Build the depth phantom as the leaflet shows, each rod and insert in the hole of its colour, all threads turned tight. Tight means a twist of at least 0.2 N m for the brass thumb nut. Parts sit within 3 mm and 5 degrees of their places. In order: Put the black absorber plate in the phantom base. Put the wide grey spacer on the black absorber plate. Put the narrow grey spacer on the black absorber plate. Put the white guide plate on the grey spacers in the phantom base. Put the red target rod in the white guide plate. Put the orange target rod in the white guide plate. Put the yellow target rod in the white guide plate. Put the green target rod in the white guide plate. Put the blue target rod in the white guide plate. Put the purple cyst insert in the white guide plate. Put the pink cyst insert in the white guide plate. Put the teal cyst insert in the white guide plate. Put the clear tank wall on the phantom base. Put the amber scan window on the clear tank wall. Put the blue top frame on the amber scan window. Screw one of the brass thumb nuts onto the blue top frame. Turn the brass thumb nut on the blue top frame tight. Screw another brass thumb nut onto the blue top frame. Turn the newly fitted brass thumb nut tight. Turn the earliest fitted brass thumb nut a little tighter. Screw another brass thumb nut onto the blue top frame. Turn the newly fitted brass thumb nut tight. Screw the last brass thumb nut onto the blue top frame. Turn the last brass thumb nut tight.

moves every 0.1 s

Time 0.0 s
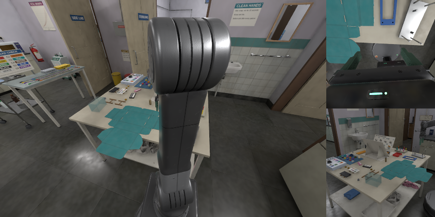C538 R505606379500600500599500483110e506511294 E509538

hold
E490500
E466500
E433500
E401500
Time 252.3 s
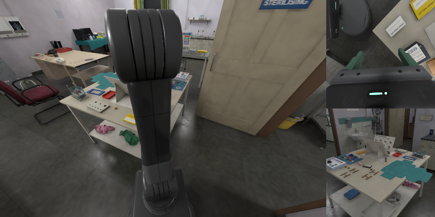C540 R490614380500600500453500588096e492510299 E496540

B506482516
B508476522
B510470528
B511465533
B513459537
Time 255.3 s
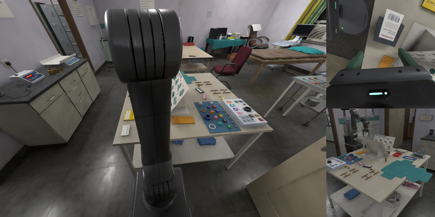C540 R489614380500600500453500588096e490510299 E496540

B504487512
B502493506
hold
hold
hold
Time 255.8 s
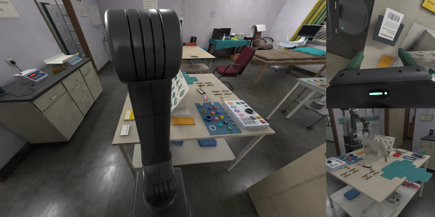C540 R489614380500600500453500588096e492510299 E496540

hold
R501500500
R506504502500502500500
R513510505500504500500
R524518509500506500500
R532525512500508500500
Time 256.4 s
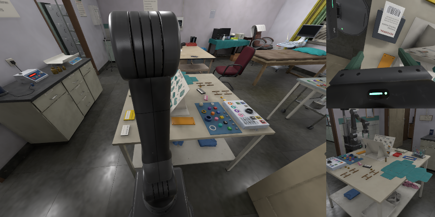C540 R495618382500600500458500591096e492511304 E496540

R537529514500510500500
R538530515500511500500
R539529515501511499500
R539529515501510499500
R539529514500510499500
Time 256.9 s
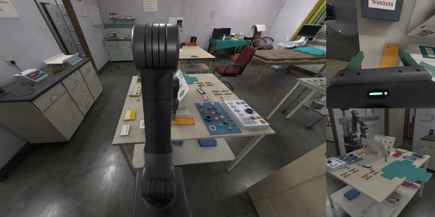C540 R515634390500600500476500597096e496516322 E496540

R539530515500510500500
R538530515501511500500
R538529514501511499500
R534526512500509499500
R529522511500507499500
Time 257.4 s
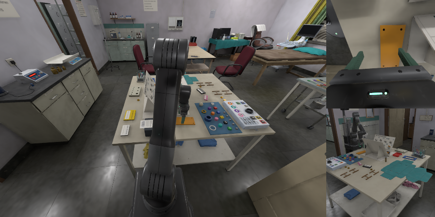C540 R535650397499600500494500600096e506525340 E496540

R520515507501506499500
R512508504501504500500
R505503501
R501501500
hold
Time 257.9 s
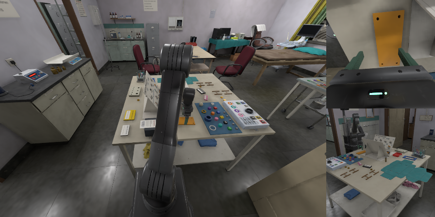C540 R541655400499600500500500600096e510529345 E496540

hold
hold
hold
R498498499
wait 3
R500504503
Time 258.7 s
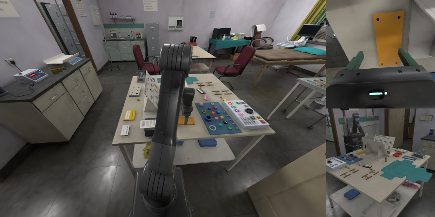C540 R541654400500600500500500600096e510528344 E496540

R499510508
R499513511
R499514512
R500514511500500499500
R500515509
